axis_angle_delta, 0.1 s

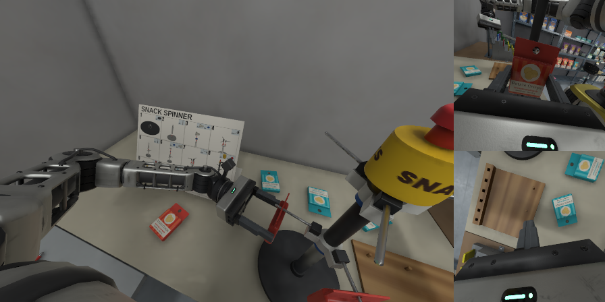R 415 -414 163, -21 37 -91, 87 50 0, 0. L 303 -16 176, -26 -97 5, -97 26 0, 69. Base. Head 20 40. Camera 120 29 504, 72 26 -64, 34 -94 0

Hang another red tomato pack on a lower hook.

right position: 0.0 0.0 0.0; gripper: 0.0
left position: -0.3 -1.2 -0.3; rotation: 0.75 -0.19 0.63 0.1; gripper: 5.9
base: 0.0 0.0 0.0
